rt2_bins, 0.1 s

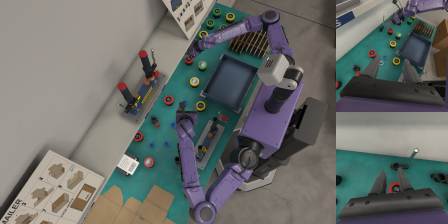R 618 -246 108, 69 22 -69, 30 -95 0, 33. L 401 121 301, 29 -71 -64, -93 -37 0, 62. Base. Camera 159 531 1556, 24 -26 -94, -89 -45 -10

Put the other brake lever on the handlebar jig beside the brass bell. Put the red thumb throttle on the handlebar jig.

0 131 123 129 127 131 123 165 132 130 123 128 128 133 87 128 128 128
